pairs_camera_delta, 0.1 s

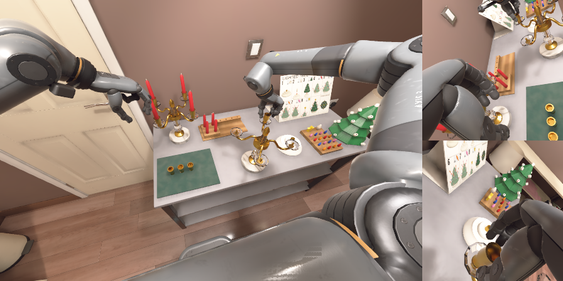R 267 -126 673, 2 68 73, 96 -22 17, 41, tips 17 18 124, 26 75 125, 6 76 125, -13 41 67. L -223 -82 427, 0 63 78, -71 55 -44, 39, tips 17 -19 124, 26 -75 125, 6 -75 125, -13 -40 67. Base. Head -16 50. Camera 685, 0 -64 -77

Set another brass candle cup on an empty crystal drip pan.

R: position x=-3 y=-11 z=-15 rotation rx=+0.0 ry=-0.8 rz=-1.0 thumb thumb_x=+0 thumb_y=+1 thumb_z=+0 index index_x=+0 index_y=+0 index_z=+0 middle middle_x=+0 middle_y=-1 middle_z=+0 ring ring_x=+0 ring_y=+0 ring_z=+0 | L: position x=+0 y=+0 z=+0 grip=+1 thumb thumb_x=+0 thumb_y=+0 thumb_z=+0 index index_x=+0 index_y=+0 index_z=+0 middle middle_x=+0 middle_y=+0 middle_z=+0 ring ring_x=+0 ring_y=+0 ring_z=+0 | base forward=+0 left=+0 turn_left=+0.0 | head pan=-0.1 tilt=+0.0
